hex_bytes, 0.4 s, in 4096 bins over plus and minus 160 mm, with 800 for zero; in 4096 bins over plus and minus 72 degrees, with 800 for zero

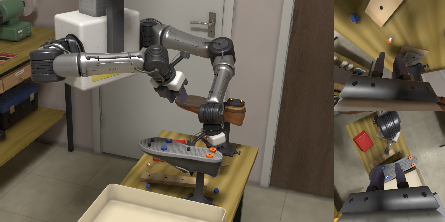R 56 633 1495, 40 82 41, 82 -12 -56, 28. L 206 917 1630, 17 99 4, -41 4 91, 24. Base. Camera 1004, 1 42 91, 100 -3 0

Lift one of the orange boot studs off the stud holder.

85296791A7E08646DBB2D7C67E699B8087DD944BE9800800800
